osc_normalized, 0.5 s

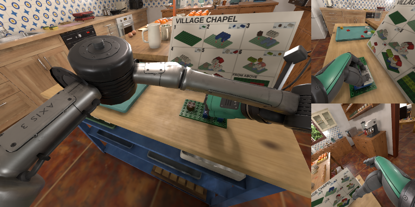R 461 -317 426, 73 43 -54, 50 -87 -1, 96, tips 15 -12 123, 21 106 124, 4 106 125, -13 107 122, -28 104 102. L 547 -78 56, 63 -10 -77, -17 -99 -1, 6, tips 20 -31 124, 18 -60 124, 6 -44 75, -10 -40 66, -22 -39 60. Base. Head 16 26. Camera 222 26 340, 68 25 -69, 26 -96 -9

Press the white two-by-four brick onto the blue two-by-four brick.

[0.002, 0.003, -0.005, 0.000, 0.000, 0.000, -1.00, 0.000, 0.000, 0.000, 0.000, 0.000, 0.000, 0.000, 0.000, 0.000, 0.000, 0.000, 0.000, 0.000, 0.000, 0.000, 0.013, 0.008, 0.129, -0.010, -0.047, 0.011, 1.00, 0.015, -0.109, -0.031, 0.014, 0.088, -0.028, 0.000, -0.001, -0.033, 0.001, 0.000, -0.031, 0.006, 0.001, -0.025, 0.000, 0.000, 0.000, 0.000, 0.000]
